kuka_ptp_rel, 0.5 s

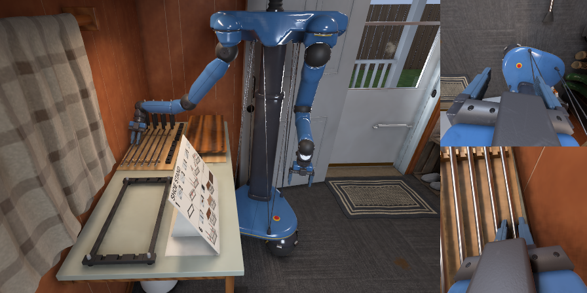R joints 87 32 55 35 -86 -108, 233 -751 814, 57 1 -82, 27 -95 18, 23. L joints 6 -32 115 0 -83 0, 232 231 713, 0 0 -100, 10 -100 0, 94. Torso joints 675. Base. Camera 1357 120 1549, -83 -24 -50, -28 96 -1

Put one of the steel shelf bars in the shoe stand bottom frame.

R: PTP_REL {A1 0.04, A2 -0.19, A3 0.24, A4 0.00, A5 0.18, A6 0.36}
R: GRIP(0.0)
